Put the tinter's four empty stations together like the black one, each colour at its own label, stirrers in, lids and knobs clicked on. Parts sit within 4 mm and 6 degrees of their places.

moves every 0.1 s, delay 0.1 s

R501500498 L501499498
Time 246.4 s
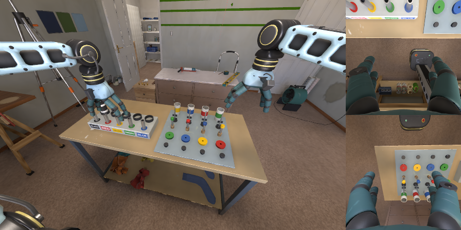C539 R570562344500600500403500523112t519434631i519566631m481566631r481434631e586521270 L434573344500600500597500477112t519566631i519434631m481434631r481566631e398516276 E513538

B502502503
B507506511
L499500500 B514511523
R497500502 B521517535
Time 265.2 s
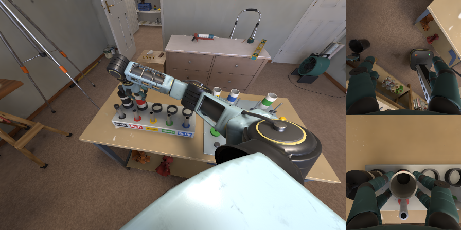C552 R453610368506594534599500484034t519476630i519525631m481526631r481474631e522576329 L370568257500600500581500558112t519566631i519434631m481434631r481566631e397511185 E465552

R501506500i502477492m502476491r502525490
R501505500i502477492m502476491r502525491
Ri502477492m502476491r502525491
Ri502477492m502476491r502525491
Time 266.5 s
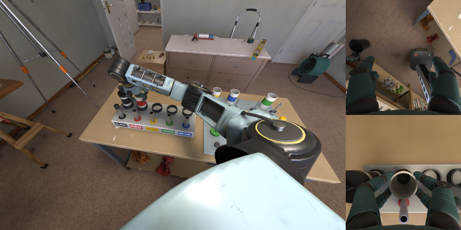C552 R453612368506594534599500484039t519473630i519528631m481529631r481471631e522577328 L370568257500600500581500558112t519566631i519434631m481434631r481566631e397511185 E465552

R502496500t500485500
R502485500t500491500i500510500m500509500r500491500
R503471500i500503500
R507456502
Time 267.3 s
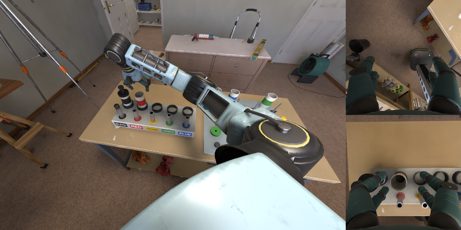C552 R459593371505594534599500484066t519459631i519541631m481541631r481459631e524570331 L370568257500600500581500558112t519566631i519434631m481434631r481566631e397511185 E465552

R566485525502500499500e550499510
R568494524e555502506
R569500522
R569504520501501499500
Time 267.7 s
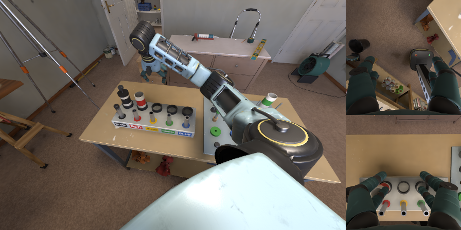C552 R481588380505593536599500484066t519459631i519541631m481541631r481459631e540569335 L370568257500600500581500558112t519566631i519434631m481434631r481566631e397511185 E465552

R569506518502501499500
R569508517
R570510515502500500500
R570512514e559492481
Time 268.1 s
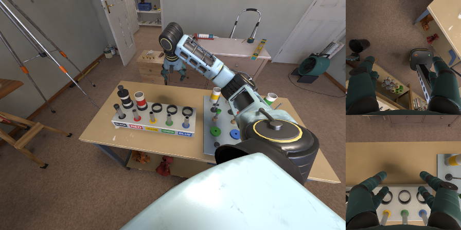C552 R504591386506592538599500484066t519459631i519541631m481541631r481459631e560571333 L370568257500600500581500558112t519566631i519434631m481434631r481566631e397511185 E465552

R569513512502500499500e557486478
R569514511e554480475
R569516510
R569517508501500500500
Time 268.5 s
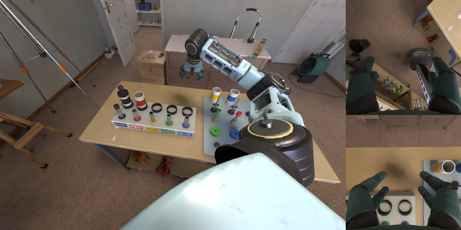C552 R528596391506592539599500484066t519459631i519541631m481541631r481459631e580567326 L369568257500600500581500558112t519566631i519434631m481434631r481566631e396511185 E465552

R568518507502500500500
R567519505
R566521503
R562523501501500500500
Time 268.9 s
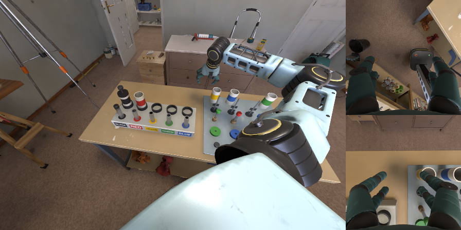C552 R551603394506591541599500484066t519459631i519541631m481541631r481459631e596553314 L369568257500600500581500558112t519566631i519434631m481434631r481566631e396511186 E465552

R555525500
R541524499
R527521499
R513514498
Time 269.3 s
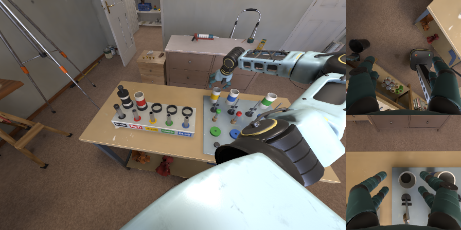C552 R568612395506591541599501484066t519459631i519541631m481541631r481459631e600540307 L369568258500600500581500558112t519566631i519434631m481434631r481566631e396511186 E465552

hold
hold
hold
R500499499
hold
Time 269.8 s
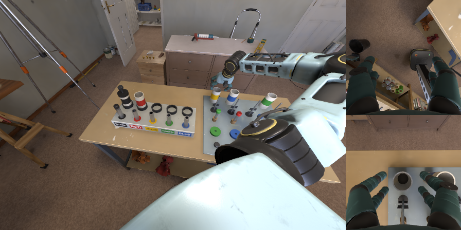C552 R571614394506591541599500484066t519459631i519541631m481541631r481459631e601540307 L369568257500600500581500558112t519566631i519434631m481434631r481566631e396511186 E465552

R500504499t500506500i500495500m500495500r500505500
R500513499
R499521499t500505500i500495500m500495500r500505500
R499525499t500505500i500495500m500495500r500505500
R500524499t500505500i500495500m500495500r500505500
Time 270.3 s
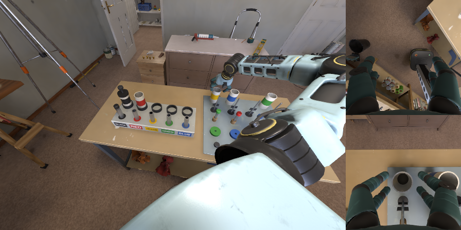C552 R570618395506591541599500484056t519464631i519537631m481537631r481463631e600541308 L369568258500600500581500558112t519566631i519434631m481434631r481566631e396511186 E465552

R500518498t500505500i500495500m500495500r500505500
R500510498t500505500i500495500m500495500r500505500
R500504498t500504500i500495500m500495500r500505500
Rt500504500i500495500m500495500r500505500
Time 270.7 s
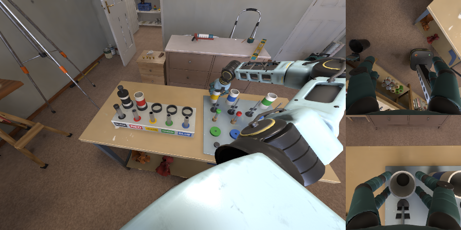C552 R570625394506591541599500484045t519470631i519531631m481531631r481468631e600544309 L369568257500600500581500558112t519566631i519434631m481434631r481566631e396511185 E465552

Rt500504500i500495500m500495500r500505500
Rt500499500i500495500m500500499r500501500
Rt500502500i500496499m500495499r500505499
Rt500509498i500487496m500485496r500515496
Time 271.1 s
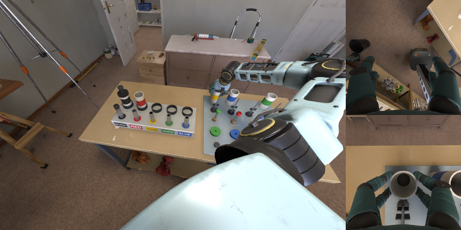C552 R570625394506591541599500484038t519472631i519527631m481529631r481471631e600545309 L369568257500600500581500558112t519566631i519434631m481434631r481566631e396511186 E465552

Rt500515495i500479493m500477493r500524492
R499494499t500515495i500477492m500475492r500526491
R498483500m500475492r500526491
R489473502t499512497
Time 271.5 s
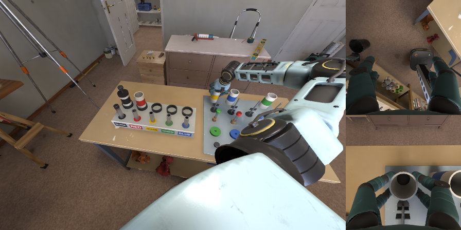C552 R570624394506591541599500484031t519477630i519524630m481527631r481473631e600544309 L369568257500600500581500558112t519566631i519434631m481434631r481566631e396511186 E465552

R473468505
R455468506499500500500
R443472506
R437476503
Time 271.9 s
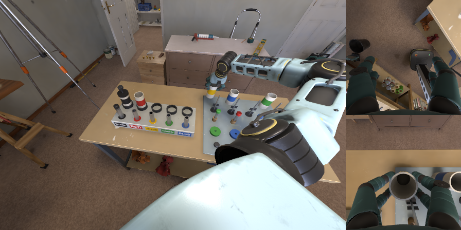C552 R562616396506591541599500484031t519477630i519524630m481527631r481473631e599547311 L369568258500600500581500558112t519566631i519434631m481434631r481566631e396511186 E465552

R434479499499500500500
R433481494e464542528
R432482490499500500500
R432484486499500500500
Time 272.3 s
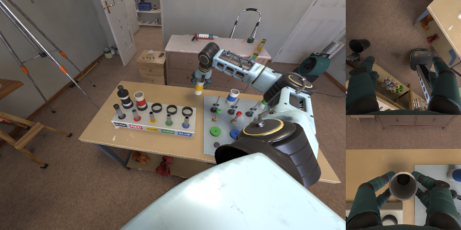C552 R541608396506592539599500484031t519477630i519524630m481527631r481473631e590563319 L369568257500600500581500558112t519566631i519434631m481434631r481566631e396511185 E465552

R433485483
R434487479499500501500
R436488475499500501500
R437490471
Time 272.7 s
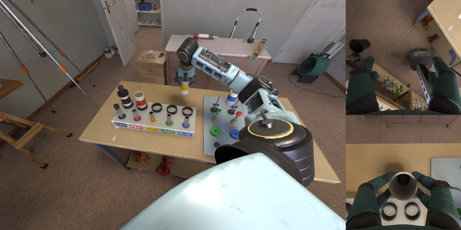C552 R518603391507592538599500484031t519477630i519524630m481527631r481473631e575571327 L370568257500600500581500558112t519566631i519434631m481434631r481566631e397511185 E465552

R439491468499500500500e453509512
R440493465498500500500e453506510
R442496461e454505507
R446500460
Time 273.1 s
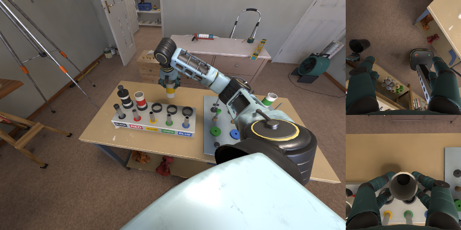C552 R494600379507593536599499484031t519477630i519524630m481527631r481473631e559575332 L370568257500600500581500558112t519566631i519434631m481434631r481566631e397510185 E465552

R452505460499500501500
R463510466e465520493
R477515476e476522490
R489515487e487518491
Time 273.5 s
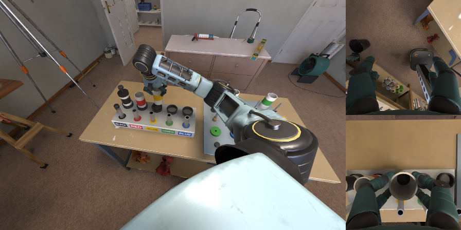C552 R478602367506593536599500483031t519477630i519524630m481527631r481473631e545578332 L370568257500600500581500558112t519566631i519434631m481434631r481566631e397510185 E465552

R497510495
hold
hold
hold
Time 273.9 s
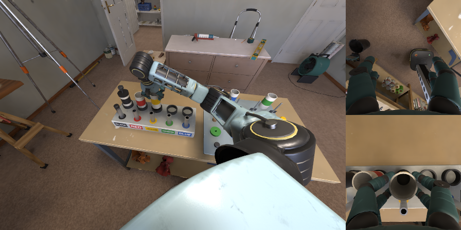C552 R476606365506593535599500484031t519477630i519524630m481527631r481473631e542583330 L370568257500600500581500558112t519566631i519434631m481434631r481566631e397511185 E465552

R501500499
R501501499
R501503500
R501505500
R501506500
R501507500
